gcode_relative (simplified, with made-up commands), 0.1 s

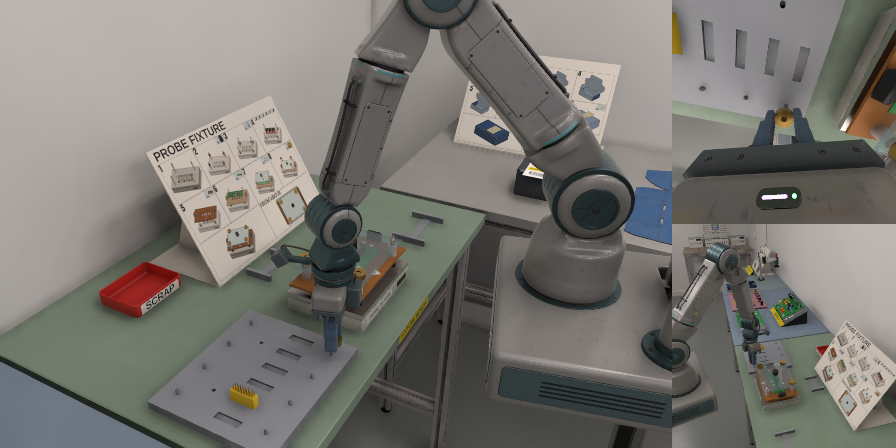R 422 131 55, 0 1 -100, 7 -100 -1, 25. Base. Camera 204 920 725, 23 -84 -48, -97 -26 0

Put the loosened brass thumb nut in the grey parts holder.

G91 G1 X0.4 Y-0.9 Z-5.1 A0.0 B0.0 C0.0 S21.8
